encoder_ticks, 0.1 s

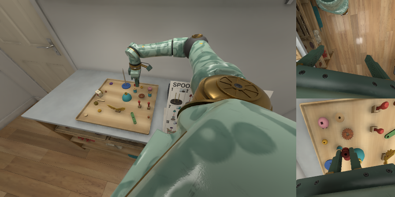R joints 96 70 -101 91 -119 94 142, 471 -449 118, 0 0 -100, -52 85 0, 21. L joints 142 62 -112 127 155 -114 99, 350 264 326, 0 0 -100, 0 100 0, 110. Torso joints 334. Base. Head -55 48. Camera 113 -65 548, 38 -55 -74, -82 -57 0
3142,2844,901,3088,697,3116,3661,21,3666,2756,775,3497,3809,753,3179,110,334,0,0,2048,1423,2595

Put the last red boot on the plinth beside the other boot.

3159,2954,895,3129,683,3137,3550,15,3666,2756,774,3497,3809,753,3179,110,334,0,0,2048,1423,2595
